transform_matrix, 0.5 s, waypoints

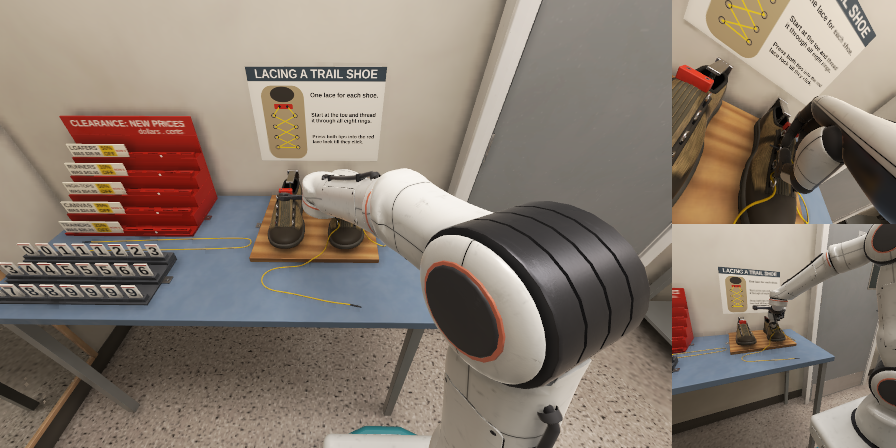R 713 149 98, 36 -12 -92, 89 -24 38, 0, tips 22 55 153, 26 79 155, 9 61 99, -14 57 88, -30 57 78. Base. Camera 27 158 587, 78 1 -63, 2 -100 0
matrix: 0.266 0.894 0.361 0.713 0.964 -0.237 -0.123 0.149 -0.024 0.381 -0.924 0.098; gripper: 0.000; thumb: 0.022 0.055 0.153; index: 0.026 0.079 0.155; middle: 0.009 0.061 0.099; ring: -0.014 0.057 0.088; little: -0.030 0.057 0.078
base: 0.000 0.000 0.000

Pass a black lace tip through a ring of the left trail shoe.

matrix: 0.265 0.894 0.361 0.711 0.964 -0.235 -0.125 0.150 -0.027 0.381 -0.924 0.100; gripper: 0.010; thumb: 0.026 0.044 0.156; index: 0.024 0.089 0.158; middle: 0.009 0.062 0.106; ring: -0.014 0.058 0.093; little: -0.030 0.056 0.082
